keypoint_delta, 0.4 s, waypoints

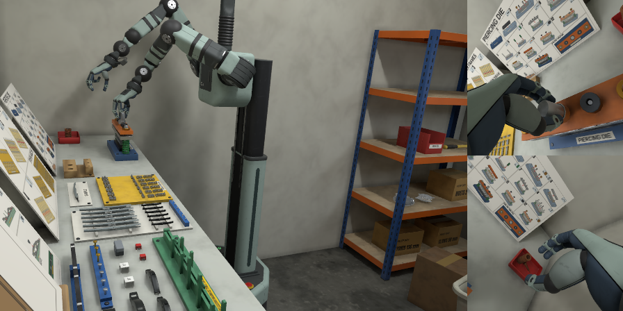R -572 217 1748, -1 100 -1, -91 -1 -42, 38, tips 13 14 104, 20 65 106, 5 65 105, -8 34 56. L -445 311 1646, 0 100 1, 68 -1 73, 19, tips 13 -20 104, 20 -51 105, 5 -52 105, -8 -34 53. Base. Camera 470, 2 26 97, 100 -8 0

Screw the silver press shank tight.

R500500500496500498504500502t500500500i500500500m500500500r500500500 L498500501498499477504499523t500490498i499504499m500505498r500500497 B500500500
